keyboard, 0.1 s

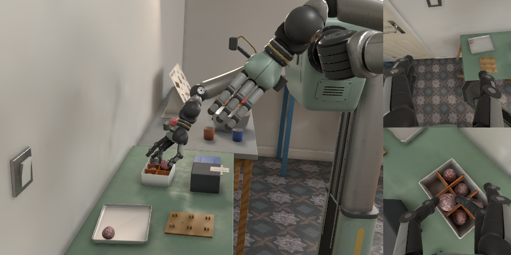R -68 679 1655, -39 82 -43, -76 -2 65, 30, tips 0 -25 145, 23 78 145, 0 23 146, -23 89 140. L 89 258 934, -60 80 3, 19 11 98, 126, tips 0 76 145, 23 -74 147, 0 -74 147, -23 -74 147. Base. Camera 754, 2 31 95, 100 -5 0

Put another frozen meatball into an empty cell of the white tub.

R> f1 x15
